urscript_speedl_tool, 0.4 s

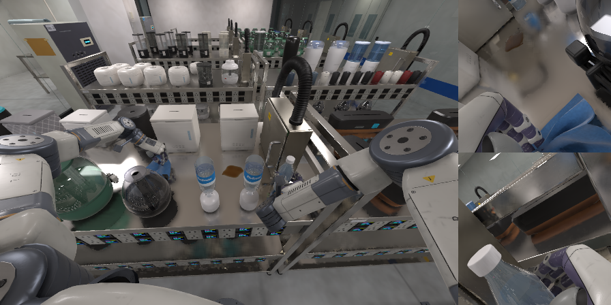R 229 481 396, 0 31 95, 100 0 0, 49, tips 15 14 125, 21 78 125, 4 78 125, -13 75 121, -27 74 109. L -338 550 527, 0 100 1, -100 0 2, 0, tips 13 -38 124, 20 -53 126, 2 -53 126, -13 -48 122, -28 -49 109. Head 17 42. Camera 585, 0 67 74, 100 0 0

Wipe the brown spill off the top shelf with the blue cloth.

speedl(in_tool([0.000, -0.001, 0.001, 0.00, 0.00, -0.01]), a=5) # right
rq_move(165) # right
set_thumb([0.000, 0.000, 0.000]) # right
set_index([0.000, 0.000, 0.000]) # right
set_middle([0.000, 0.000, 0.000]) # right
set_ring([0.000, 0.000, 0.000]) # right
set_little([0.000, 0.000, 0.000]) # right
speedl(in_tool([-0.005, -0.128, -0.161, 0.04, -0.14, 0.26]), a=5) # left
rq_move(255) # left
set_thumb([0.000, 0.000, 0.000]) # left
set_index([0.000, 0.000, 0.000]) # left
set_middle([0.000, 0.000, 0.000]) # left
set_ring([0.000, 0.000, 0.000]) # left
set_little([0.000, 0.000, 0.000]) # left
set_head([0.00, 0.00])
